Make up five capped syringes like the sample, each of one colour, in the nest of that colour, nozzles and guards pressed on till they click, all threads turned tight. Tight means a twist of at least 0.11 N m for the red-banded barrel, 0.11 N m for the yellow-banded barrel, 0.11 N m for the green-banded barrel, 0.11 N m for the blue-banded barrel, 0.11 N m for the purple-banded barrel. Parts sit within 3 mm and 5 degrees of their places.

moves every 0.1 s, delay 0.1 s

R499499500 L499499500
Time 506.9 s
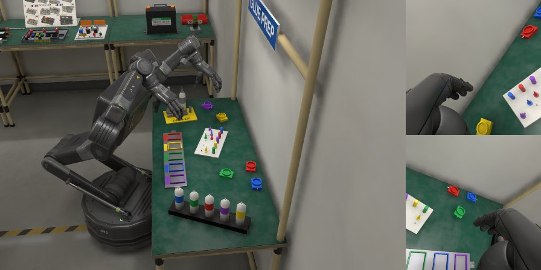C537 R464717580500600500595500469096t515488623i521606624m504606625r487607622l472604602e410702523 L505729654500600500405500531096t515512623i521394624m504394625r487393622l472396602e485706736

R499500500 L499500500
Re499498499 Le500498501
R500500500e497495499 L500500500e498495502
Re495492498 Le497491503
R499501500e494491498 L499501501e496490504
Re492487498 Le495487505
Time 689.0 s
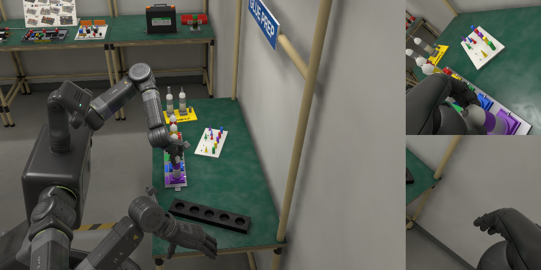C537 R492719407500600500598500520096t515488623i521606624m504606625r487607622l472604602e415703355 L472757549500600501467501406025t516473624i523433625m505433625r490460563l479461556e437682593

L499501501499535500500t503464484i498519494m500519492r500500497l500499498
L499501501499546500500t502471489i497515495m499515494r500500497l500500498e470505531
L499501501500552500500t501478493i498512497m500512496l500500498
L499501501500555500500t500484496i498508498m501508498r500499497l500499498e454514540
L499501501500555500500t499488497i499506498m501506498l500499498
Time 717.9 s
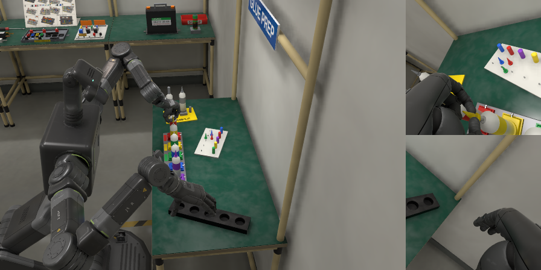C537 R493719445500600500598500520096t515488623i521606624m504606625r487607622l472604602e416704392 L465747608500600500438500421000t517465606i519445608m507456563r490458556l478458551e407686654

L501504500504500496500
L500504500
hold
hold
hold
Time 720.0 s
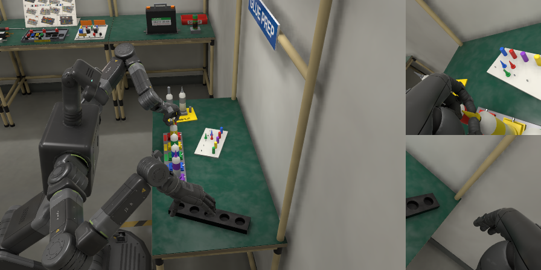C537 R492719444500600500598500520096t515488623i521606624m504606625r487607622l472604602e416703392 L465751608506599508439510422000t517465605i520445607m507455563r490458556l478458551e411686652

L500515502
L500515502
L500511502
L500508502
L500505502
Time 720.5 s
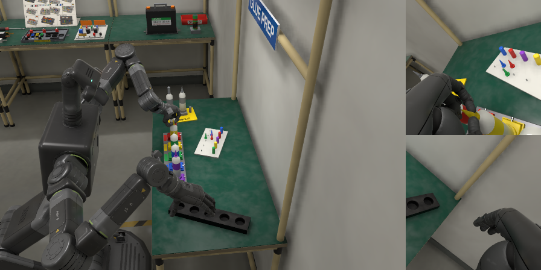C537 R492719444500600500598500520096t515488623i521606624m504606625r487607622l472604602e416703392 L465752608507599508438510422000t517464604i520445607m507455563r490457556l478458551e411687652

L500502502
L500500502e500495498
L500499502e500496498
hold
hold
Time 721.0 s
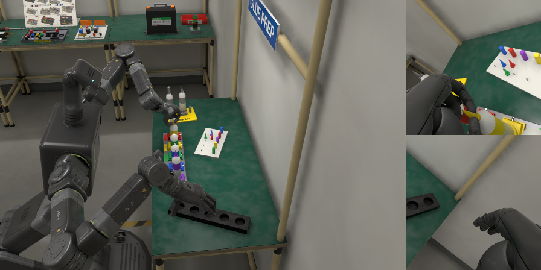C537 R493719445500600500598500520096t515488623i521606624m504606625r487607622l472604602e416704392 L465752608505600508438509422000t517464606i520445608m507455563r490457556l478458551e411686652

hold
Lt501491496i501508495
Lt500500499i500501500
Lt500501500i500499500
Lt500502500i500498500
Lt500503500i500497500
Lt500503500i500497500
L500500500t500508502i499491500m500501504r500502503l500502502
Lt500508503i498492500m500502507r500503504l500501503
L499500500t500508501i498495500m500502507r500502506l501503504
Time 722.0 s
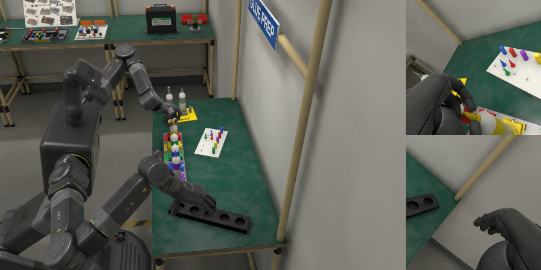C537 R493719445500600500598500520096t515488623i521606624m504606625r487607622l472604602e416704392 L466752608505600508438510422009t517470606i519438608m507456565r490458558l478459552e411686652

Lm500500506l501501505
Lt500505501m500500504l500500503
Lm500500503r500500502l500500503
L499496501t500503502r500500502
L499486501r500500502
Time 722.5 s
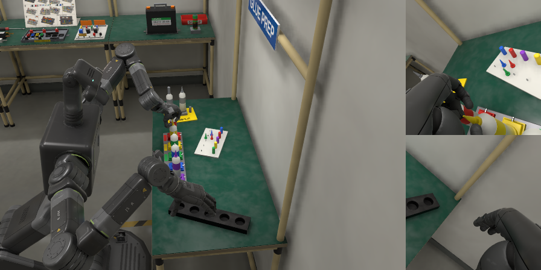C537 R493719445500600500598500520096t515488623i521606624m504606625r487607622l472604602e416704392 L466751608505600508438509422015t517476606i518435608m507457573r490460564l478461558e411686652

L503475502500496500500t500500501r500500502l501500501
L509467504499488500500t500495500
L521471509499479501500e515481485
L537486516498470501500e528484478
L548504521498465501500
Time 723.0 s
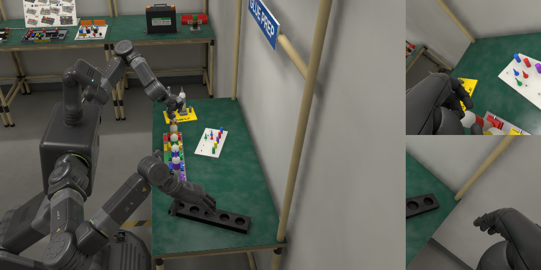C537 R492719445500600500598500520096t515488623i521606624m504606625r487607622l472604602e416703392 L474739612502600507461507408011t517472607i518435608m507457574r490460566l479461559e416679647

L550518523498464500500t500499500
L547526522498463499500
L541533520498463499500
L534540516498464499500e540524473
L528545514498465498500
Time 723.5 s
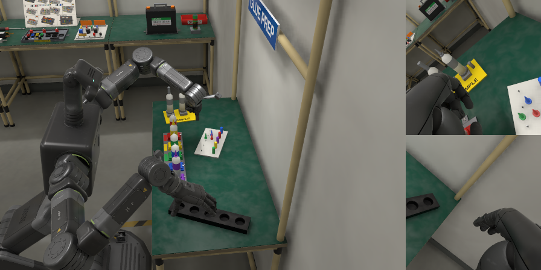C537 R493719445500600500598500520096t515488623i521606624m504606625r487607622l472604602e416704392 L496753621498600503522503403010t517471607i518435608m507457574r490460566l479461559e437686634

L521545511498467498500
L513541507498472498500
L506533505499477498500
L502525503500483498500
L500515502500489499500
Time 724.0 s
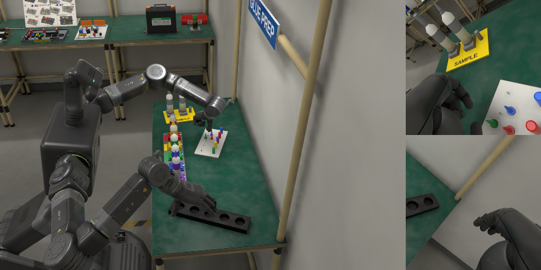C537 R493719445500600500598500520096t515488623i521606624m504606625r487607622l472604602e415704392 L503772624500600500563500423010t517471607i518435608m507457574r490460566l479461559e447701625

L500507501
hold
hold
hold
L499505500
L499512500
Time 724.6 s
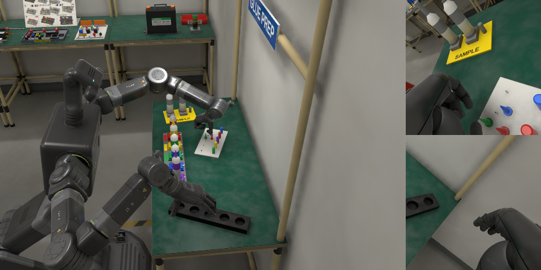C537 R493719445500600500598500520096t515488623i521606624m504606625r487607622l472604602e415704392 L503775624500600500567500425010t517471607i518435608m507457574r490460566l479461559e448703624

L499517500499500500500
L500517501e502507496
L500515501
L499513501
L498510500
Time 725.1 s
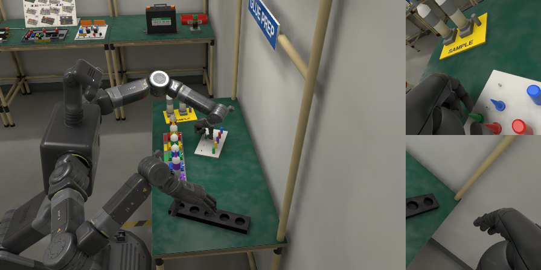C537 R493719445500600500598500520096t515488623i521606624m504606625r487607622l472604602e415703392 L503782624500600500567500426010t517471607i518435608m507457574r490460566l479461559e449706623

L499507500
hold
L499501501
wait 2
Lt500495500i500505500
hold
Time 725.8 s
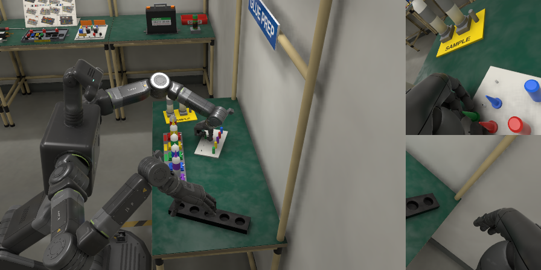C537 R493719445500600500598500520096t515488623i521606624m504606625r487607622l472604602e415704392 L503785624500600500567500425010t517471607i518435608m507457574r490460566l479461559e450708623

Li500505500
L499498501i500505500
Lt500499500i501505500
Lt500498500i501505500
Lt500500499i500502499
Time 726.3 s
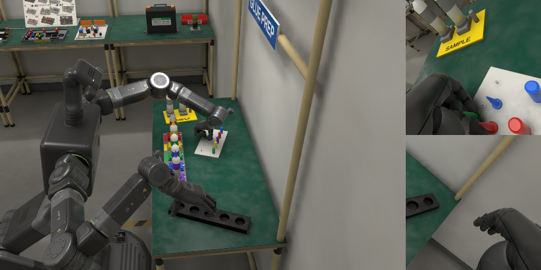C537 R493719445500600500598500520096t515488623i521606624m504606625r487607622l472604602e415704392 L503785624500600500567500425002t517467607i519443609m507457574r490460566l479461559e450708623

Lt501497497i501503497m500500498r500500498l500500498
Lt501495496i501504496m500500497r500500497
Lt501495497m500500497r500500497l501500497
Lt500495497i501507497m500500497r500500497
Lt500495498m500500497r500500497l501499497
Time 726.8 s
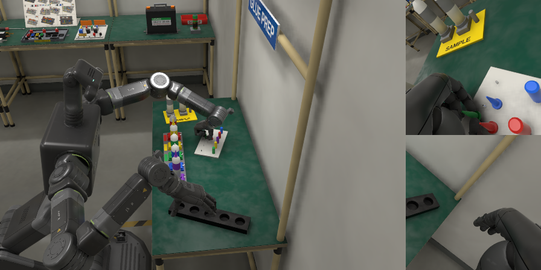C537 R493719445500600500598500520096t515488623i521606624m504606625r487607622l472604602e415704392 L503785624500600500567500425002t518466606i519442608m507457570r490460562l479461557e450708623

Lm500500497r500500497
Lm500500497r500500497l500500498
Lm500500497r500499497l500500498
hold
Li501506497m500500497r500499498l500499498
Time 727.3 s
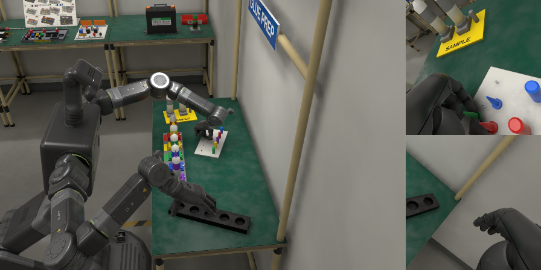C537 R493719445500600500598500520096t515488623i521606624m504606625r487607622l472604602e415704392 L503785624500600500567500425002t518467607i519443608m507457566r490459558l479460553e450708623

hold
L499494501500501500500
L499485500500503500500m500498499r499499499l500499499
L498472499500510500500
L495460496500520500500
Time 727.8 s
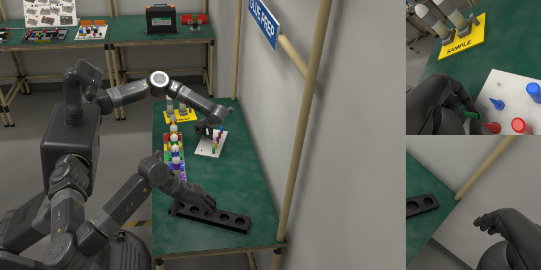C537 R493719445500600500598500520096t515488623i521606624m504606625r487607622l472604602e415704392 L503782624500600500564500424002t518467607i519443608m507456563r490458556l478459551e449707623

L490451492500529500500r500498499e480461519
L483447485500535500500e474459522
L476449478500538500500e471461522
L470454472500538500500e468466521
L465460467500539500500
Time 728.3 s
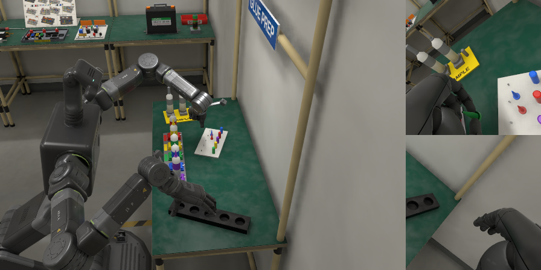C537 R493718445500600500598500520096t515488623i521606624m504606625r487607622l472604602e415703392 L494755615501600500509500400003t518467607i519443608m507455563r490457556l478458551e435686635

L462469464500538501500
L461474461500538501500
L459481460500537501500
L460488462500535500500e482490508
L465496467499530500500e486493506
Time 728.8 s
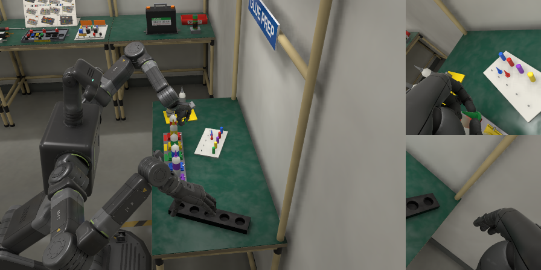C537 R493719445500600500598500520096t515488623i521606624m504606625r487607622l472604602e415703392 L475744596501600501447501415003t518467607i519443608m507455563r490457556l478458551e423678642

L473503475499524501500
L483509484499518501500
L491510492500511500500
L496506497500505500500
L498501500
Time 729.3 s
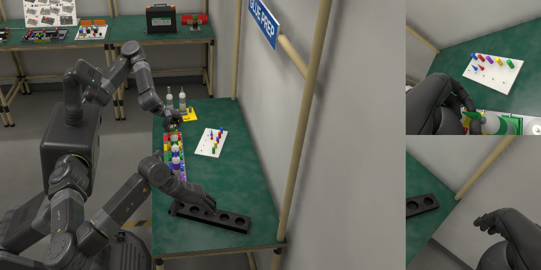C537 R493719445500600500598500520096t515488623i521606624m504606625r487607622l472604602e416704392 L467747588501600500426501433003t518467607i519443608m507455563r490457556l478458551e421679643

hold
hold
L499501501504500501500
L500502502507500502500
L500504501507500502500
L500504501
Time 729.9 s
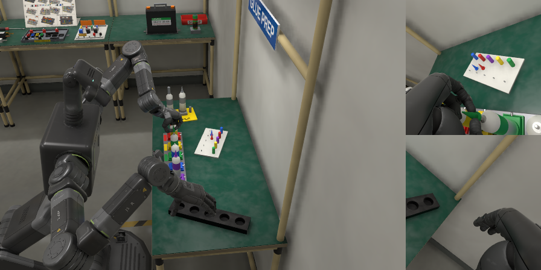C537 R493719445500600500598500520096t515488623i521606624m504606625r487607622l472604602e416704392 L467748589499600506425503433003t518467607i519443608m507455563r490457556l478458551e425678640

hold
hold
hold
hold
L498500501
hold
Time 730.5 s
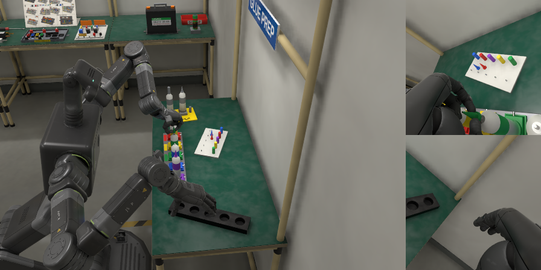C537 R493719445500600500598500520096t515488623i521606624m504606625r487607622l472604602e416704392 L467749589498600508425504433003t518467607i519443608m507455563r490457556l478458551e425678640

L499501501
L499502501
L499502500
L499502500
hold
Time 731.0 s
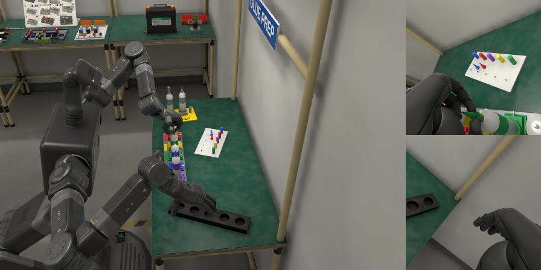C537 R493719445500600500598500520096t515488623i521606624m504606625r487607622l472604602e416704392 L467750589498600508425504433003t518467607i519443608m507455563r490457556l478458551e425679640

hold
L499501501
hold
hold
L499503501t501490495i502510494m500500501r500501501l500500501
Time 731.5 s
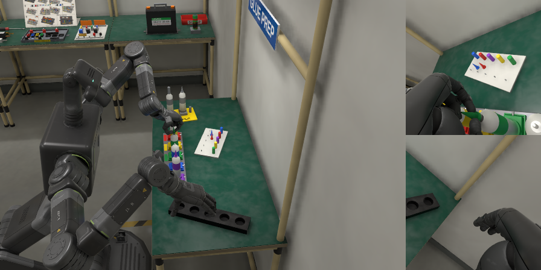C537 R493719445500600500598500520096t515488623i521606624m504606625r487607622l472604602e416704392 L467750589498600508425504433003t518467607i519443608m507455563r490457556l478458551e426679640

L500506501t502485491i503515490
L500508501t502483490i503517489
L499509501l501500500
L499511501t502483491m500500499r500499499
L500513502
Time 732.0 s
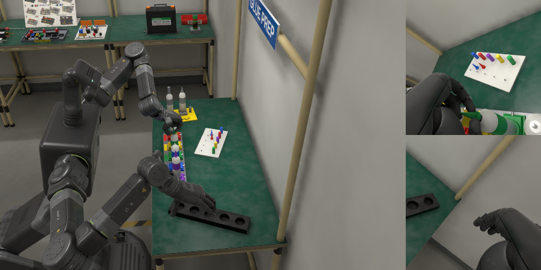C537 R492719444500600500598500520096t515488623i521606624m504606625r487607622l472604602e416704392 L467751589499600508426505433003t517466606i519443608m507455564r490458557l478458552e426680640

L500513502
L500514502
hold
hold
L500508502
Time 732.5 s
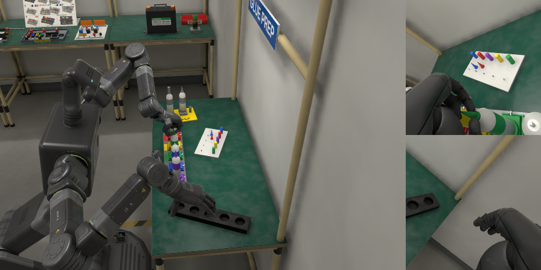C537 R492719444500600500598500520096t515488623i521606624m504606625r487607622l472604602e416704392 L467752589499600508425505433003t517466606i519442608m507455563r490457556l478458551e427680640

L500505502
L500502502e501496496
L500499502e499495498
hold
L499499501
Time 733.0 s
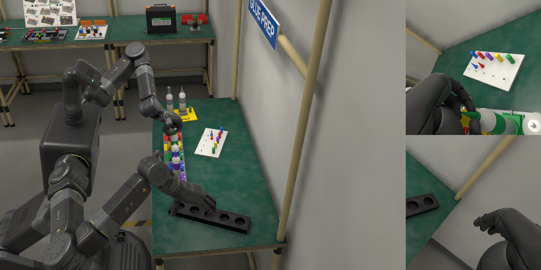C537 R493719445500600500598500520096t515488623i521606624m504606625r487607622l472604602e416704392 L467752589498600508425504433003t517467607i519443609m507455563r490457556l478458551e426679640

hold
hold
Lt502486493i503513492
Lt501495498i501505498
Lt500501500i500499500
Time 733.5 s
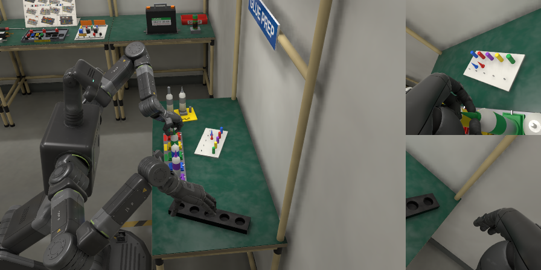C537 R493719445500600500598500520096t515488623i521606624m504606625r487607622l472604602e416704392 L467752589498600508425504433003t517467607i518443609m507455563r490457556l478458551e426679640

Lt500502500
Lt500502500i500497500
Lt500503500i500495500m500500501r500501501l500500501
Lt500505500i499492499m500501505r500502503
Lt500503499i499494499m500502507r500503504l501502505
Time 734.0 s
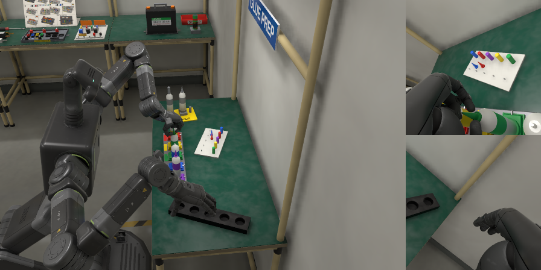C537 R493719445500600500598500520096t515488623i521606624m504606625r487607622l472604602e416704392 L467752589498600508425504433008t517470607i518439609m507455563r490457557l478458552e426679640

Lm500502508r500501506l500501504
Lt500499500m499500506r500501505l500501502
Lm499500504r500501503l500500502
Lr500500502
L499498501r500500502
L499490501i500501500l500500502
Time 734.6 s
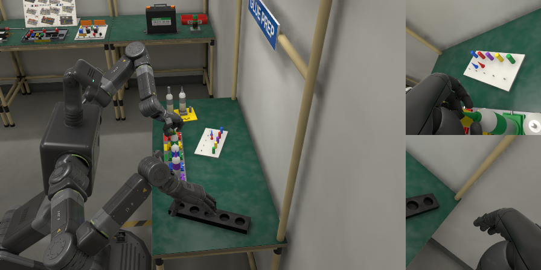C537 R493719445500600500598500520096t515488623i521606624m504606625r487607622l472604602e416704392 L467752589498600508425504433011t517471607i517434608m506457573r490460564l478460557e426679640

L500481502m500499501
L505471506500498500500r500500501
L512467513500497500500l501501501
L525476526499495499500
L536490538498493499500e488508513
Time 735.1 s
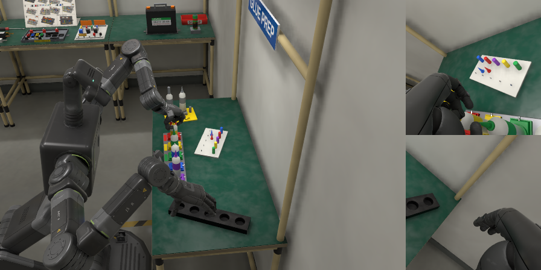C537 R493719445500600500598500520096t515488623i521606624m504606625r487607622l472604602e416704392 L471740592498600508427504431011t517471607i517435608m506456574r490460566l479461559e420676642

L542503544498492499500e494513511
L544509545498492499500e499514508
L542517543498492499500e505515504
L542522543499492499500e509514501
L539528540499492498500
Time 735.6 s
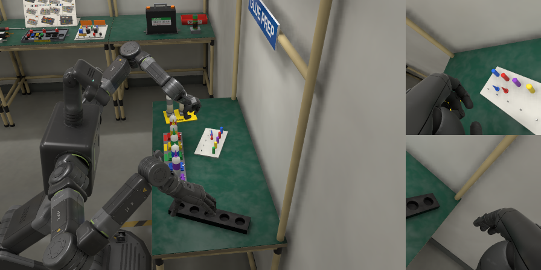C537 R493719445500600500598500520096t515488623i521606624m504606625r487607622l472604602e416703392 L490743611498600504436501423011t517471607i517435608m506456574r490460566l479461559e420682646

L537534537499492498500
L531540532499493498500
L526544527499493498500
L518543519499494498500e516519494
L512539512499494498500e513519495
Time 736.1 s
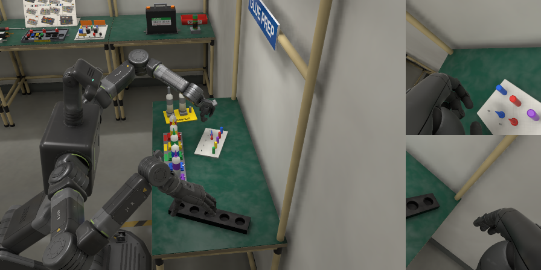C537 R493719445500600500598500520096t515488623i521606624m504606625r487607622l472604602e415704392 L508762629499600501448500415011t517471607i517435608m506456574r490460566l479461559e428693644

L506531505499496499500e509521498
L502522502499497499500e505518500
L499513501
hold
hold
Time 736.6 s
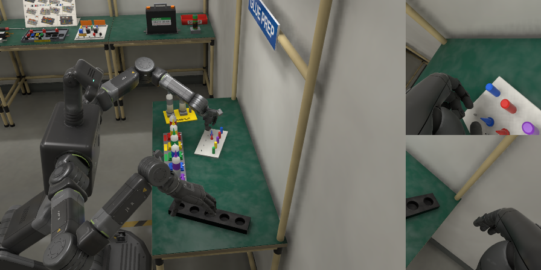C537 R493719445500600500598500520096t515488623i521606624m504606625r487607622l472604602e415704392 L510774632500600500453500412011t517471607i517435608m506456574r490460566l479461559e431700643

hold
hold
L500506500
L501512499
L501516499
L500516500
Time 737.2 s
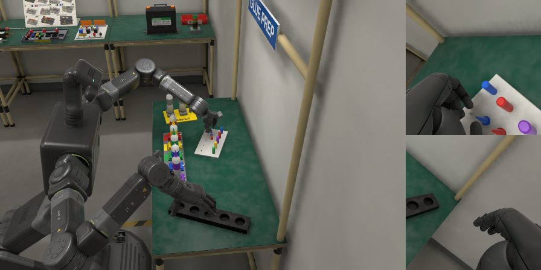C537 R493719445500600500598500520096t515488623i521606624m504606625r487607622l472604602e416704392 L511779631500600500453500412011t517471607i517435608m506456574r490460566l479461559e432702643

L499515500
L499513500
L499509500
L499507500
hold
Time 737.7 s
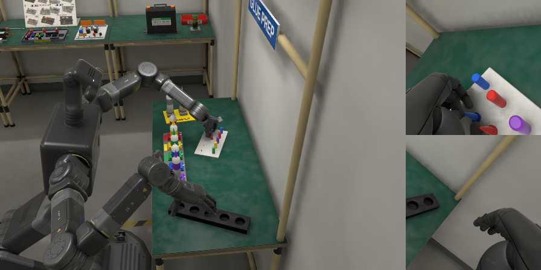C537 R493719445500600500598500520096t515488623i521606624m504606625r487607622l472604602e416704392 L511785631500600500453500412011t517471607i517435608m506456574r490460566l479461559e433705642

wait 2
Lt500497500i500503500
Lt500495500i500505500
Li500505500
Li501505500
L499500501i501506500
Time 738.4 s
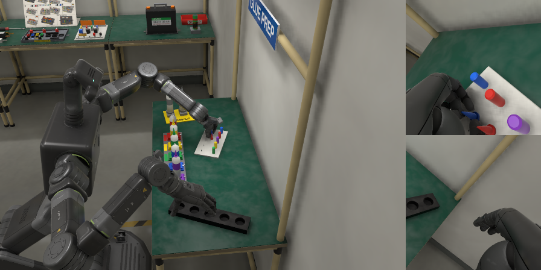C537 R493719445500600500598500520096t515488623i521606624m504606625r487607622l472604602e415704392 L511785631500600500453500412005t517467607i518438608m506456574r490460566l479461559e433705642

Lt500499500i501506500
Lt500500499i500501499
Li500502498m500500499r500500499
Lt501496497i501504497m500500497r500500497l500500498
Li501505497
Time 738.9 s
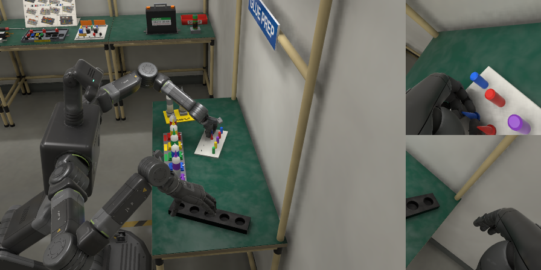C537 R493719445500600500598500520096t515488623i521606624m504606625r487607622l472604602e416704392 L511785631500600500453500412003t517467606i518442608m506456574r490460566l479461559e433705642

L499497500t501494497i501506497m500500497r500500497l501500497
L499488500m500500497r500500497
L499477499500501500500m500500497r500500497l501499497e497488501
L496463494500504500500m500500497r500500497e492482504
L491453488501507500500e486476507
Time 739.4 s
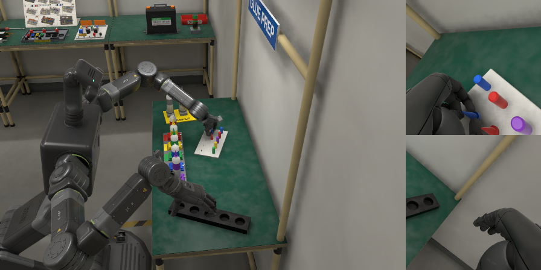C537 R493719445500600500598500520096t515488623i521606624m504606625r487607622l472604602e415704392 L511782631500600500452500412002t518467606i519442608m506456569r490460561l479461556e433703643

L483448477500510500500m500500497r500499497l500500498e483477509
L477450467500511500500e484477507
L472454459500511500500m500500497l500500498e486480504
L469461454500511500500e491480500
L466468451500511500500m500499498r499499499l500499499e496482496
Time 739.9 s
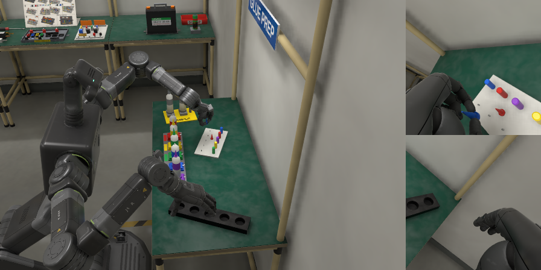C537 R493719445500600500598500520096t515488623i521606624m504606625r487607622l472604602e415704392 L502758619501600501439501421002t518466606i518442608m506456565r491459558l479460553e425692646

L464473448500511501500e500484494
L464479446499511501500e504483490
L463483444499511501500r500499499l500499499
L462488444499511501500
L464492447500510501500
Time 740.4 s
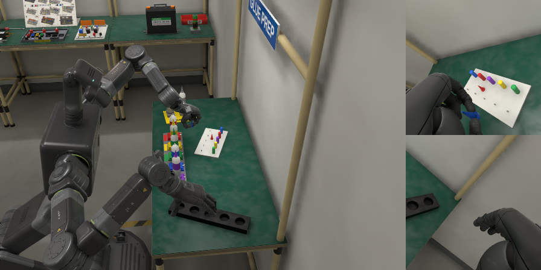C537 R493719445500600500598500520096t515488623i521606624m504606625r487607622l472604602e416704392 L484745590501600500424501435003t518466606i518442608m506455563r490458556l478459551e427682641

L468497453500509500500
L472502459499508500500e517488477
L480507472499506501500
L487510483499504501500
L494508492
